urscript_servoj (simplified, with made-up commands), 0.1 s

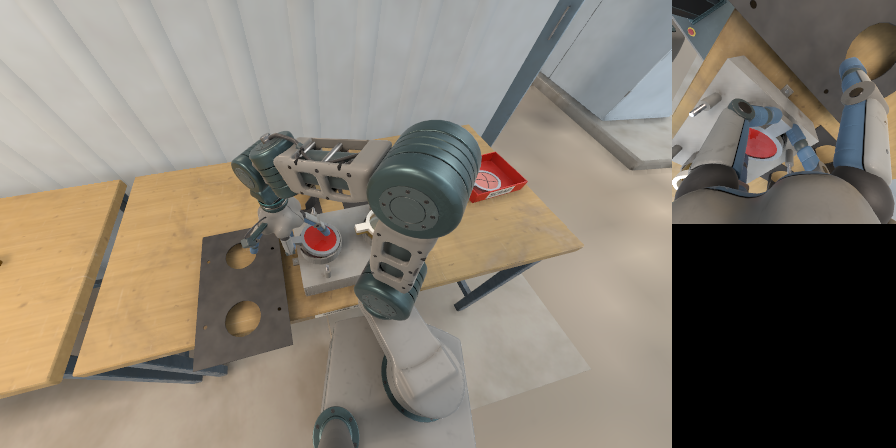R joints -33 -34 -4 123 5 63 41, 321 336 133, 2 -5 -100, 93 38 0, 15, tips 0 -17 155, 98 0 156, 0 17 156, -98 0 156. Torso joints 574. Base. Head 7 55. Camera 11 173 685, 56 7 -82, 13 -99 0
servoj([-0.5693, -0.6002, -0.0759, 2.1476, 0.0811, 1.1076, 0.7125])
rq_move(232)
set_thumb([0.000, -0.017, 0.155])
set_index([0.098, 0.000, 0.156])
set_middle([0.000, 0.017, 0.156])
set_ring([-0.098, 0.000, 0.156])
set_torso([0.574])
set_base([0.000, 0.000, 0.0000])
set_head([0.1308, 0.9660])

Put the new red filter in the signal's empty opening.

servoj([-0.5652, -0.6022, -0.0674, 2.1726, 0.0784, 1.0736, 0.7136])
rq_move(255)
set_thumb([0.000, 0.014, 0.134])
set_middle([0.000, -0.029, 0.113])
set_base([0.000, 0.000, 0.0001])
set_head([0.1294, 0.9651])
